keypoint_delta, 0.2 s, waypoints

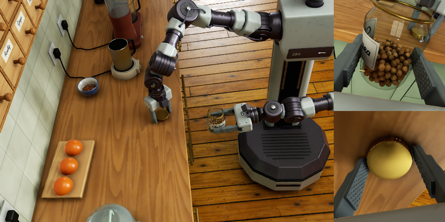R -165 1112 965, 0 100 0, 75 0 66, 69. L 47 1060 861, -99 10 -5, -5 0 100, 70. Camera 1118, -10 74 66, 99 13 0

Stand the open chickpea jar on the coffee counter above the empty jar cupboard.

R500485500497500496503500503 L500500499500500493498500511
